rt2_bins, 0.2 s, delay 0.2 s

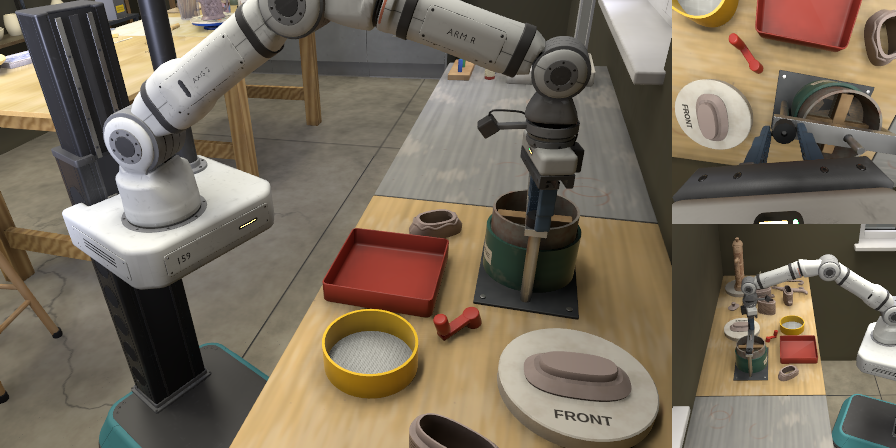R 697 269 168, 0 0 -100, -62 79 0, 37. Base. Camera 960 -452 594, -60 62 -51, 75 66 -6

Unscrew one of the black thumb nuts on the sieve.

0 128 128 128 128 128 128 209 128 128 128
